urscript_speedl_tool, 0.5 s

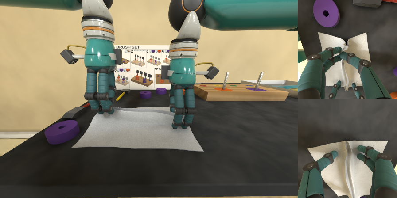R 75 138 239, 0 100 -1, 1 -1 -100, 48, tips 0 -33 145, 12 32 147, -12 32 147. L -103 104 236, -1 100 -1, 1 1 100, 0, tips 0 -10 140, 12 -22 145, -12 -21 145. Base. Head 0 20. Camera 155, 0 34 94, 100 0 0

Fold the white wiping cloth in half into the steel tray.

speedl(in_tool([0.000, 0.001, 0.002, 0.00, 0.00, 0.00]), a=5) # right
rq_move(164) # right
set_thumb([0.000, 0.008, 0.001]) # right
set_index([0.000, -0.008, -0.002]) # right
set_middle([0.000, -0.005, 0.000]) # right
speedl(in_tool([0.000, 0.000, 0.000, 0.00, 0.00, 0.00]), a=5) # left
rq_move(255) # left
set_thumb([0.000, 0.000, 0.000]) # left
set_index([0.000, 0.000, 0.000]) # left
set_middle([0.000, 0.000, 0.000]) # left
set_base([0.000, 0.000, 0.000])
set_head([0.00, 0.00])
